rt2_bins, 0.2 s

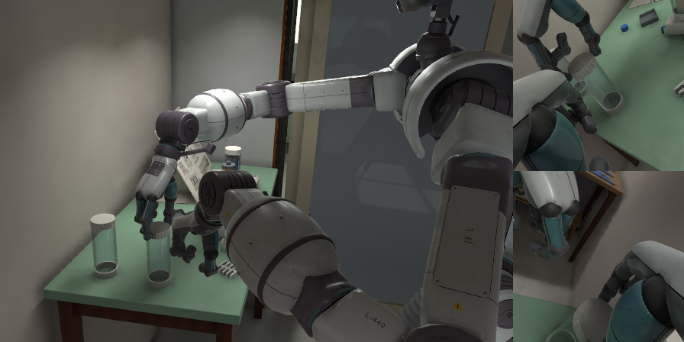R 690 140 160, 0 0 -100, 27 96 0, 36, tips 21 20 153, 21 97 154, 9 55 93. L 562 250 134, 0 0 -100, -85 53 0, 18, tips 24 -31 133, 25 -86 136, 9 -54 93. Base. Camera 315 1028 663, 15 -93 -34, -98 -18 6

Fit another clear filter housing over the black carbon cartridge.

0 128 128 128 128 128 128 217 129 144 125 130 112 125 128 128 126 128 128 128 128 128 128 216 128 128 128 128 128 128 128 128 128 128 128 128
